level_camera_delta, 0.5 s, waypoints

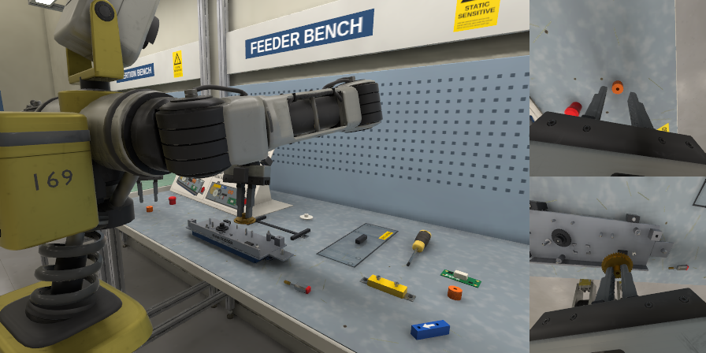R -51 236 710, -6 98 -17, 93 -1 -38, 12. L -428 293 1045, 0 100 0, -95 0 -31, 38. Base. Camera 343, 0 20 98, 100 0 0

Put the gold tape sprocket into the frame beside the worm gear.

R406506613501501501488 L500499500500500500500 B500500500
